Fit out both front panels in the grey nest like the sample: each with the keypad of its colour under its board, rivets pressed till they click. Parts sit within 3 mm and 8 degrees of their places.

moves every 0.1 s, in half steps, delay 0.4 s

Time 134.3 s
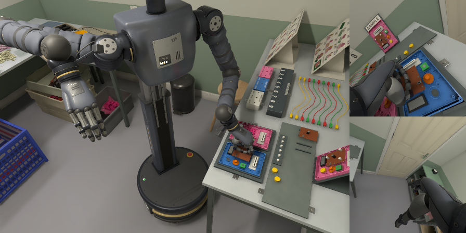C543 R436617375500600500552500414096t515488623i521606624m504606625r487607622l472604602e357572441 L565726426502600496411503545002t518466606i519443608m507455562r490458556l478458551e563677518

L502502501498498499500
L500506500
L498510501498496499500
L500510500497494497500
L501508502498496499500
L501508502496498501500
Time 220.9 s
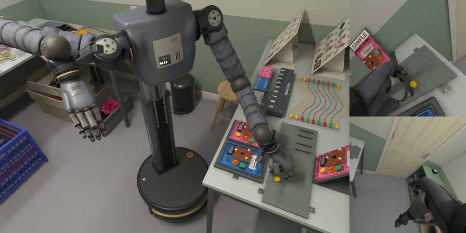C543 R436617375500600500552500414096t515488623i521606624m504606625r487607622l472604602e357572441 L596723392500600500410500545016t515475624i515432625m506457574r490460566l478461559e568672484

L500504500
hold
hold
hold
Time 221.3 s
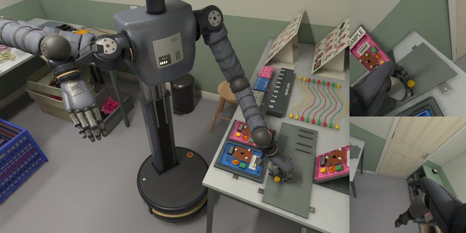C543 R436617375500600500552500414096t515488623i521606624m504606625r487607622l472604602e357572441 L596727392500600500411499545016t515475624i515432625m506457574r490460566l478461559e567672483

Lt500496500i500504500
hold
Lt500496500i500504500
Lt500496500i500504500
Li500504500
Lt500499500i500502500
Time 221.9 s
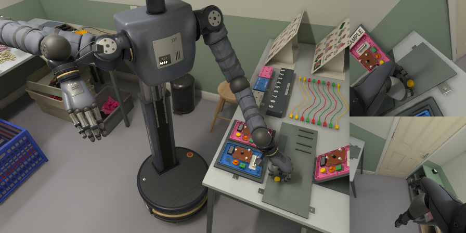C543 R436617375500600500552500414096t515488623i521606624m504606625r487607622l472604602e357572441 L596727391500600500411500545013t515473624i515433625m506457574r490460566l478461559e567672483

Lt500498499i501502499m500500498r500500498l501500499
Lt500495499i501505499m500500497l501499498
L501496502m500500497r500500497
L501488502m500500497r500499498l500499498
L498474501501502502500
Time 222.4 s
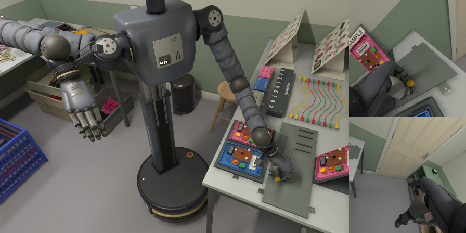C543 R436617375500600500552500414096t515488623i521606624m504606625r487607622l472604602e357572441 L596727391500600500411500545010t515471625i515436626m506457574r490460566l478461559e567672483

L496454501501504502500e518492505
L477446513501506504500
L445454533502510508500
L421472551505512509500
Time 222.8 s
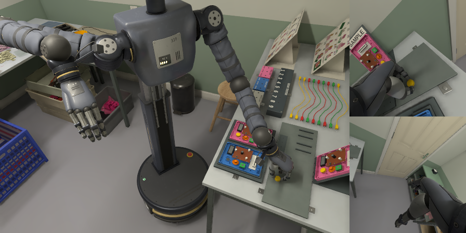C543 R436617375500600500552500414096t515488623i521606624m504606625r487607622l472604602e357572441 L596725392499600501411499545009t515470624i516436626m507456570r490459562l479460556e568672484

L410488556504512507500
L406500557502514508500
L404502558503514510500e484516551
L404502558505514509500e485512546
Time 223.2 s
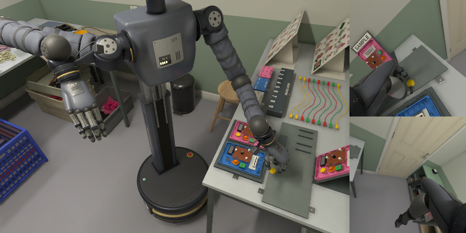C543 R436617375500600500552500414096t515488623i521606624m504606625r487607622l472604602e357572441 L585715398495600502414495551009t515470624i516436626m507456570r490459562l479460556e569673491

L406502557505514509500
L415512550503512510500
L429530542502510508500
L454536526
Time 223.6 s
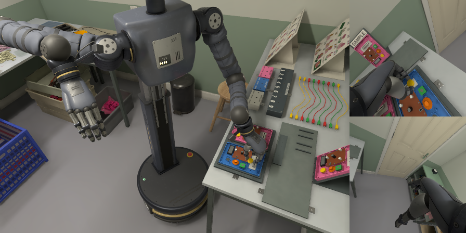C543 R436617375500600500552500414096t515488623i521606624m504606625r487607622l472604602e357572441 L564715411490599505420489559009t515470624i516436626m507456570r490459562l479460556e565677502

L481528512
L497516503
L502506499
hold
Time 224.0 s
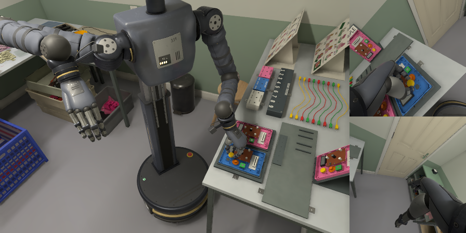C543 R436617375500600500552500414096t515488623i521606624m504606625r487607622l472604602e357572441 L550719420486599507425484565009t515470624i516436626m507456570r490459562l479460556e561679509

hold
L500500500t501496499i500504499r499500499l500500499
hold
hold
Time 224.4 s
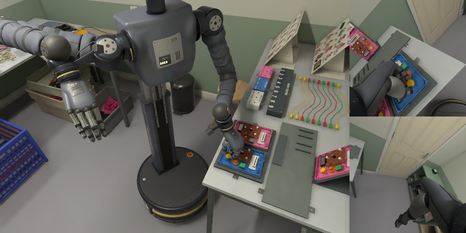C543 R436617375500600500552500414096t515488623i521606624m504606625r487607622l472604602e357572441 L549722420486599508425484565009t515470624i516436626m507456570r490459562l479460556e559680511

L500510500500502500500
L498518501
L498516501
L500508500
L502504499
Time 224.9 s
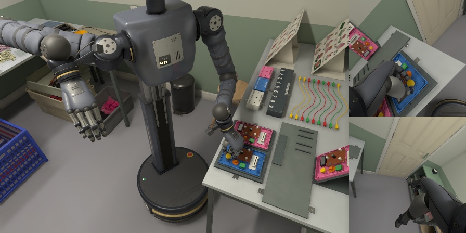C543 R436617375500600500552500414096t515488623i521606624m504606625r487607622l472604602e357572441 L549722420486599507425484565009t516470624i515436626m507456570r490459561l478460556e559680511

L504502499
L504502499499500498500
L502502499496500493500
L498502501490500482500
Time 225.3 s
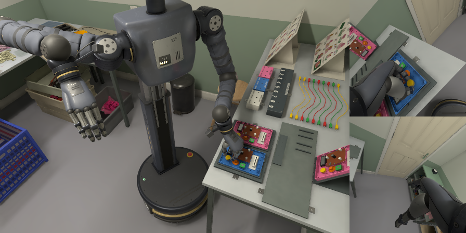C543 R436617375500600500552500414096t515488623i521606624m504606625r487607622l472604602e357572441 L548725420486599508426484565009t516470624i515436626m507456570r490459561l478460556e558680511

L495502504489500476500
L494502502491500484500
hold
L500500500499500498500
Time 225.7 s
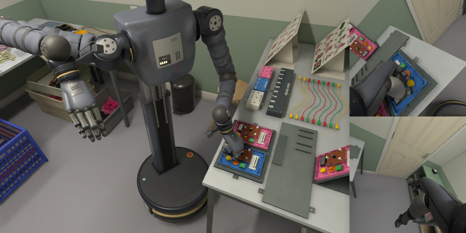C543 R436617375500600500552500414096t515488623i521606624m504606625r487607622l472604602e357572441 L549725420490599505425489566009t516471625i515437625m507456570r490459561l478460556e558680512

hold
hold
Lt500497499i500502499
Lt500499500i500501500
